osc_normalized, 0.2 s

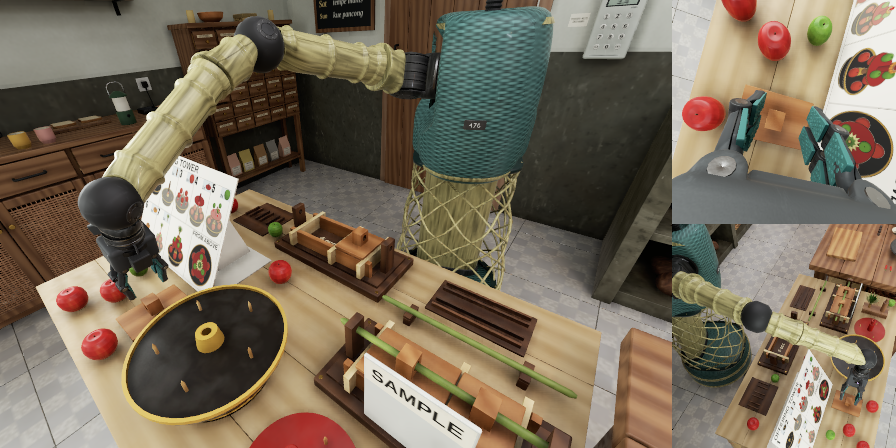R 889 -648 102, -14 -35 -93, -94 34 1, 56. Base. Camera 1208 -61 540, -78 -31 -54, -34 94 -5

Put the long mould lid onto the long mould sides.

[-0.003, -0.007, -0.010, 0.002, 0.012, -0.009, 0.00, 0.000, 0.000, 0.000]
